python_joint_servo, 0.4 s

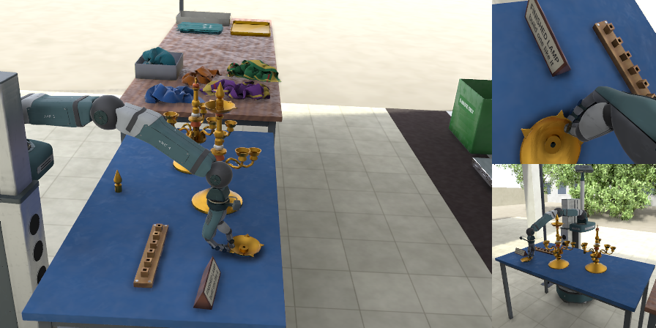R joints 98 74 45 60 150, -29 -695 22, 23 -56 -80, -30 74 -60, 0, tips 15 41 124, 20 54 124, 4 52 125. Torso joints 582. Base. Camera -1385 -850 931, 90 8 -42, 11 -99 4
arm.servo_j([1.703, 1.299, 0.788, 1.056, 2.625])
arm.gripper.move(0.000)
arm.move_thumb(0.015, 0.041, 0.124)
arm.move_index(0.020, 0.054, 0.124)
arm.move_middle(0.004, 0.052, 0.125)
torso.move(0.582)
base.move(0.000, 0.000, 0.000)

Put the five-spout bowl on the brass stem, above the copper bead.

arm.servo_j([1.704, 1.290, 0.792, 1.061, 2.626])
arm.move_thumb(0.016, 0.049, 0.121)
arm.move_index(0.020, 0.050, 0.123)
arm.move_middle(0.005, 0.048, 0.123)
